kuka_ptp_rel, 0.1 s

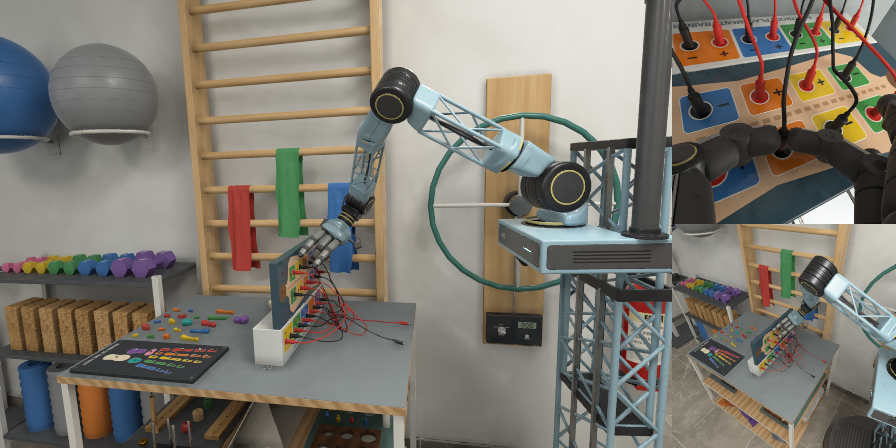R joints -7 55 -48 110 -75 -68 -5, 767 -203 1049, 59 35 -73, -1 91 42, 4, tips 0 -15 158, 30 94 177, 0 12 160, -30 94 177. Torso joints 665. Camera 542 1211 1394, 10 -98 -15, -99 -10 -4

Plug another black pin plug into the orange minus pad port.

PTP_REL {A1 0.16, A2 -0.02, A3 0.02, A4 -0.17, A5 -0.28, A6 -0.36, A7 -0.45}
GRIP(0.0)
